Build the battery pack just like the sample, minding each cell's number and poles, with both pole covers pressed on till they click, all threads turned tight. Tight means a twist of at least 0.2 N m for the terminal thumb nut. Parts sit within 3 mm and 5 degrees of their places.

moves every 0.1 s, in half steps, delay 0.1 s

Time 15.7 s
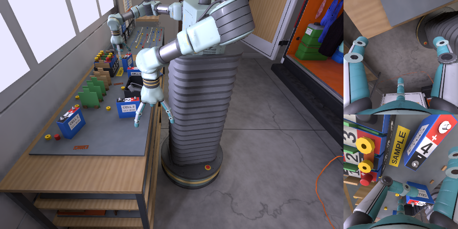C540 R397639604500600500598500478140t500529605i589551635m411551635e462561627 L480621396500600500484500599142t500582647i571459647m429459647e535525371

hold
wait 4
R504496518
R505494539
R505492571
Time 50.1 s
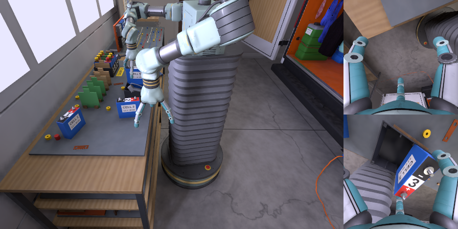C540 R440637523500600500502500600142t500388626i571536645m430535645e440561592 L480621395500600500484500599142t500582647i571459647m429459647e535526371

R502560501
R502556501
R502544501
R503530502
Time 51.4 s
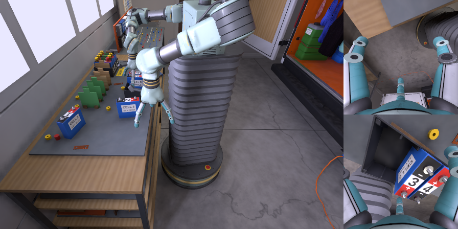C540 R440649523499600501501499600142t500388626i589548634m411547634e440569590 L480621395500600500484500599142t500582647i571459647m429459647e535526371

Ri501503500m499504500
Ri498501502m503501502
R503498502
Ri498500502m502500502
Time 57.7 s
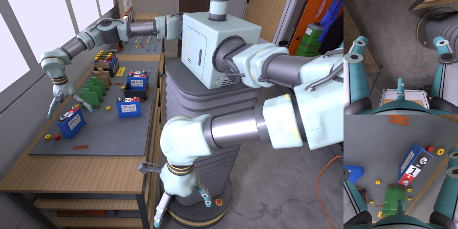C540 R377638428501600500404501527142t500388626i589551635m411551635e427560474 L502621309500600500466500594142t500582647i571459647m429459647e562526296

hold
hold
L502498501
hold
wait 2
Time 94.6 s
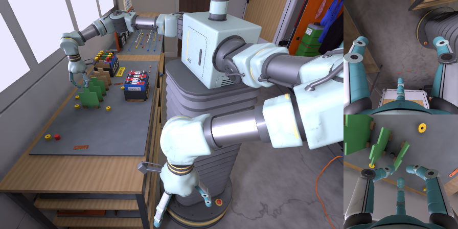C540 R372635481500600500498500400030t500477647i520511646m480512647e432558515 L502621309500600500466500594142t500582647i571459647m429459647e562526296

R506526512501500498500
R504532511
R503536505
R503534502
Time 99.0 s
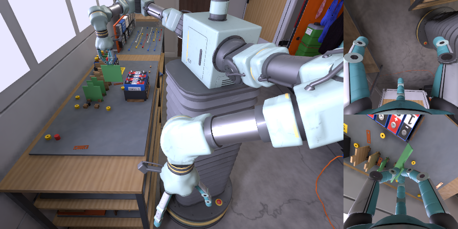C540 R416605500499599513498513401000t500489647i506504646m495504647e457542550 L502621310500600500466500594142t500582647i571459647m429459647e562526296

R652482556512502497500
R628510548511502499500e565530554
R591540534e542530534
R552548518
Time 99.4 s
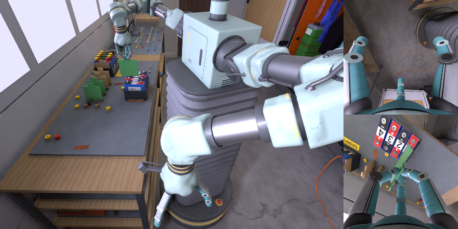C540 R437605508499598519497519402000t500489647i506504646m495504647e469547560 L503621310500600500466500594142t500582647i571459647m429459647e561526296

R524540509502500497500
R510526503
hold
hold
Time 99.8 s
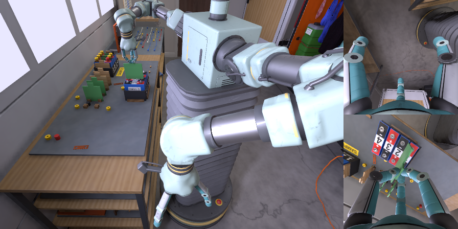C540 R440611509501598520498520402000t500489647i506504646m495504647e470549561 L502621309500600500466500594142t500582647i571459647m429459647e561526296

R504500501
hold
hold
hold
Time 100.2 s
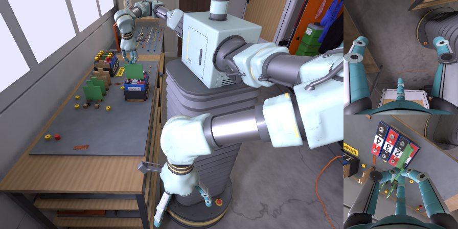C540 R440611509501598520498520402000t500489647i506504646m495504647e470549561 L502621310500600500466500594142t500582647i571459647m429459647e561526296

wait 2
R500500500502500501500
R500504500503500502500
R498508499
R500510497504500501500
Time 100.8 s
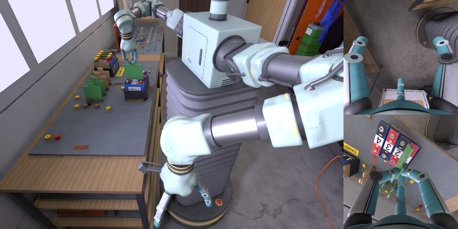C540 R440612509500598521497521402000t500489647i506504646m495504647e469549560 L502621310500600500466500594142t500582647i571459647m429459647e561526296

R500510497
R500510497
R501508498
R502504497
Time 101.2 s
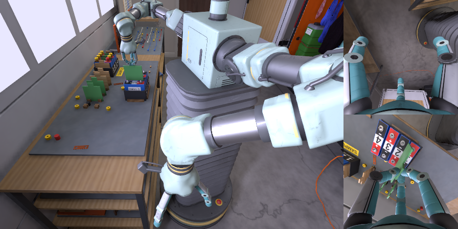C540 R440614508500597523497523403000t500489647i506504646m495504647e467548559 L502621310500600500466500594142t500582647i571459647m429459647e561526296

R502502497
R502500494
R503500500496500502500
R503500505492500501500
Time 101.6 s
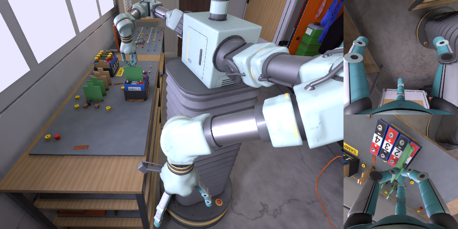C540 R440615508500598522497522402000t500489647i506504646m495504647e467548559 L502621310500600500466500594142t500582647i571459647m429459647e561526296

R503502515487500500500
R504502521484500500500
R503506525483500502500
R501506524483500502500
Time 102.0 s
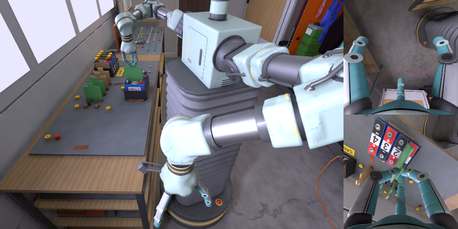C540 R440615510500599515497515401000t500489647i506504646m495504647e473552563 L502621310500600500466500594142t500582647i571459647m429459647e561526296

hold
R501502508
hold
R502498501
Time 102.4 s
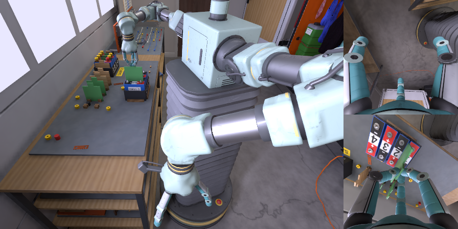C540 R440616512499600510497510401000t500489647i506504646m495504647e477555566 L502621310500600500466500594142t500582647i571459647m429459647e561526296

hold
hold
R504510508493500499500
R504526514488500498500
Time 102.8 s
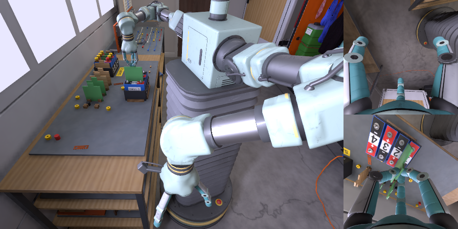C540 R440617512499600509497509400000t500489647i506504646m495504647e478556566 L502621310500600500466500594142t500582647i571459647m429459647e561526296

R503550515
R504566511
R503580505497500500500
R503584502
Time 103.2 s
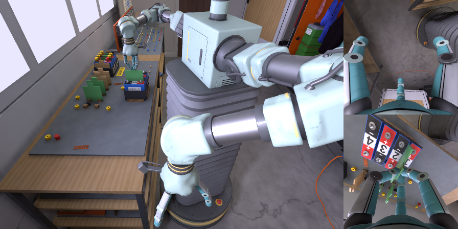C540 R440626514500600505497505400000t500489647i506504646m495504647e481559567 L502621310500600500466500594142t500582647i571459647m429459647e561526296

R502582501
R503576500
R503560500
R503544500
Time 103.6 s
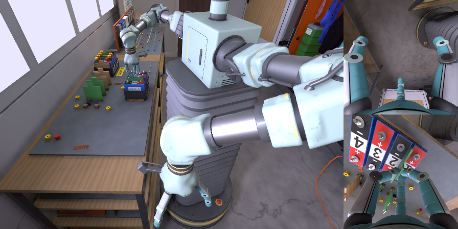C540 R440639514500600505497505400000t500489647i506504646m495504647e478559566 L502621310500600500466500594142t500582647i571459647m429459647e561526296

R502524501
hold
hold
hold
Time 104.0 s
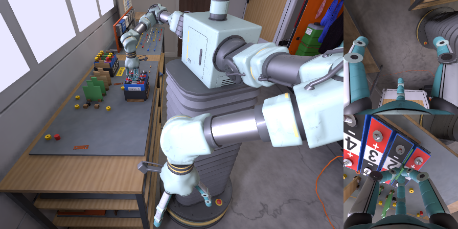C540 R440642514500600504497504400000t500490647i506504646m495504647e477559566 L502621310500600500466500594142t500582647i571459647m429459647e561526296

hold
Rt500512494i487492491m514491490
Rt500499500i499500500m501500500
Rt500498500i501501500m499501500
Rt500497500i502501500m498501500
Rt500497499i503501499m497501499
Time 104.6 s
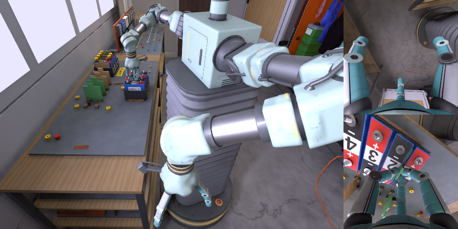C540 R440642514500600504497504400004t500487647i507506647m494506648e477559566 L502621310500600500466500594142t500582647i571459647m429459647e561526296

Rt500493499i507503499m491504499
Rt500490500i511506500m486506499
Rt500493500i510505501m488505500
Rm493503500
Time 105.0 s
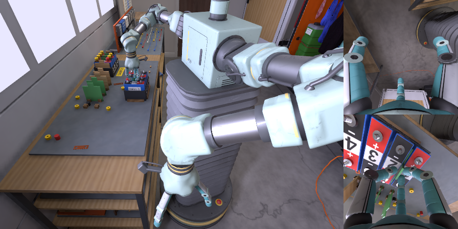C540 R440642514500600504497504400021t500479647i515509646m485510646e477559566 L502621310500600500466500594142t500582647i571459647m429459647e561526296

hold
hold
Ri501500500
R503488500
R503470500
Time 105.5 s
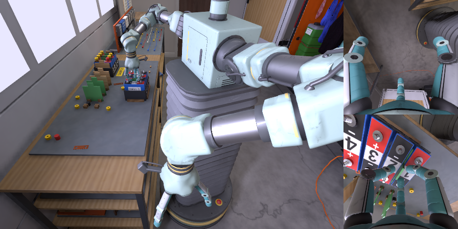C540 R440642514500600504497504400029t500477646i519511647m480511646e478559566 L502621310500600500466500594142t500582647i571459647m429459647e561526296

R493446499
R477428494
R443430488498500499500
R406454480e431478461 Le496502499
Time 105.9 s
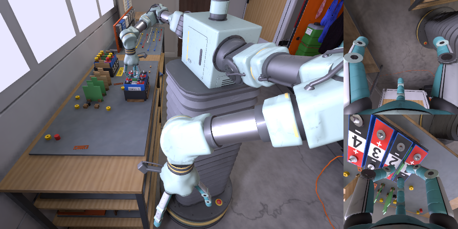C540 R438634513500600504497504400029t500477646i520511647m480511646e477558566 L502621310500600500466500594142t500582647i571459647m429459647e561526296

R373480474498500499500e407476444
R355498467497500500500e392478427
R349504465
R348504466496500502500
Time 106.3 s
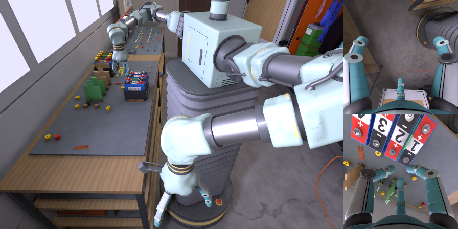C540 R418631509501600503497503400029t500477646i520511647m480511646e462554556 L502621309500600500466500594142t500582647i571459647m429459647e561526296

R350504468
R350504468496498502500
R354504466
R361504469
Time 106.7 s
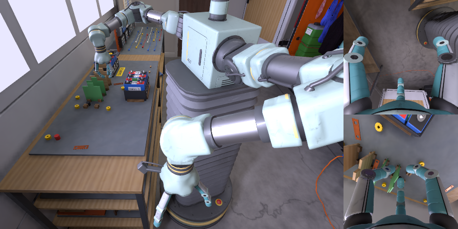C540 R394632504501600501498501400029t500477646i520511647m480511646e447554541 L502621310500600500466500594142t500582647i571459647m429459647e562526296

R380504474498500503500
R405502481
R436502488
R467504494
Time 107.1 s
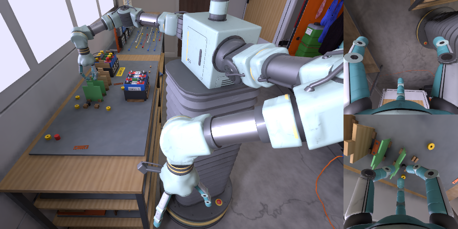C540 R375633500501600500498500400029t500477646i520511647m480511646e437556526 L502621309500600500466500594142t500582647i571459647m429459647e562526296

R488506498
R499506502
hold
hold
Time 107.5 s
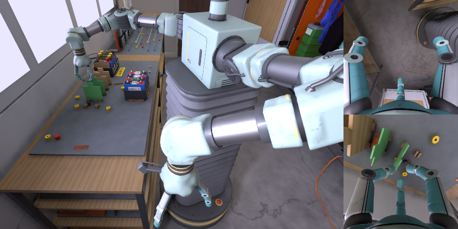C540 R372634499500600500498500400029t500477646i520511647m480511646e436557524 L502621310500600500466500594142t500582647i571459647m429459647e562526296

hold
hold
R503508505
R504518508500498500500
R505530509
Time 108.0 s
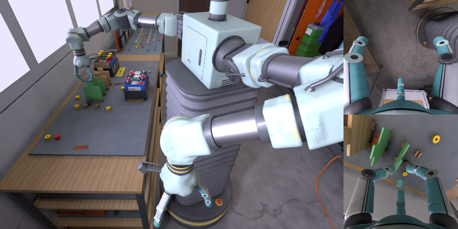C540 R372635499500600500498500400029t500477646i520511647m480511646e436558524 L502621309500600500466500594142t500582647i571459647m429459647e562526296

R505534507
R505536504
R503532502
R502522501
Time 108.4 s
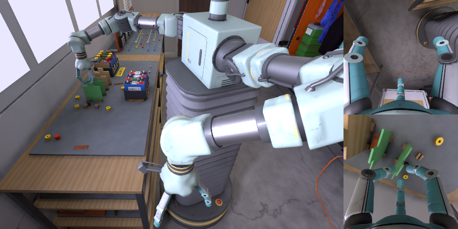C540 R372641500500600500499500400029t500477646i520511647m480511646e436561524 L502621310500600500466500594142t500582647i571459647m429459647e562526296

hold
R503502500
hold
hold
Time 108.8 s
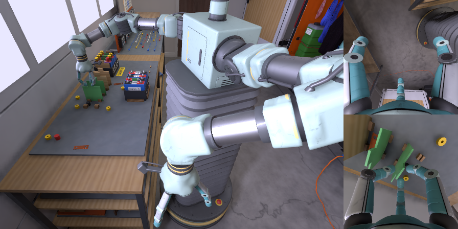C540 R372643500500600500499500400029t500477646i520511647m480511646e436562523 L502621310500600500466500594142t500582647i571459647m429459647e562526296

hold
R503498502t500505500i496497500m504498500
hold
Ri496497500
Rt500505500i495498500m504498500
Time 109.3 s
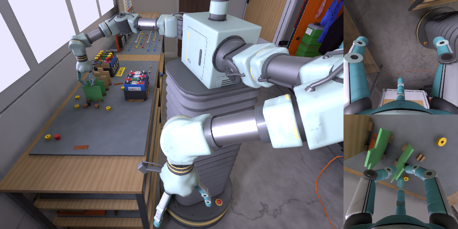C540 R372643500500600500499500400021t500482646i516509647m484510646e436562523 L502621310500600500466500594142t500582647i571459647m429459647e562526296

Rt500504500i495498500m504498500
Rt500505500i495498500m504498500
Rt500505500i495497500m504497500
Rt500505500i495497500m504497500
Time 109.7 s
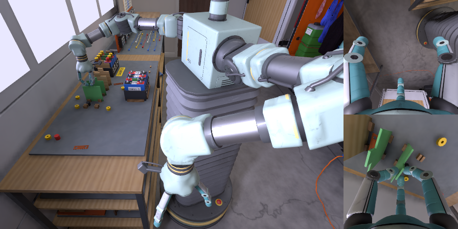C540 R372643500500600500499500400011t500487647i511507647m488508646e436562523 L502621310500600500466500594142t500582647i571459647m429459647e562526296

Rt500505500i495497500m504497500
Rt500499500i500499499m504497500
Rm505497500
Rt500499499m506496499
